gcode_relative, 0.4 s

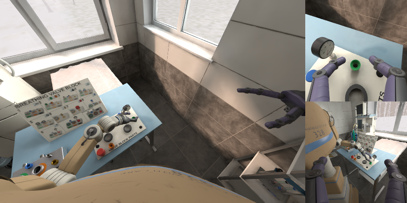R 302 -305 469, -1 98 -19, 99 -2 -12, 126, tips 0 -74 146, 0 74 147. L 457 175 87, 65 -32 -69, -42 -91 3, 52, tips 0 38 146, 0 -31 147. Base. Camera 89 2 728, 62 4 -78, 7 -100 0

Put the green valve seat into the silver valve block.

T1 G91 G1 X-0.4 Y0.2 Z0.2
T2 G91 G1 X5.2 Y0.9 Z-15.6 A2.0 B1.5 C0.5 S43.9
T2 M100 (thumb) 0.0 -4.7 -0.2
T2 M100 (index) 0.0 1.7 -0.4
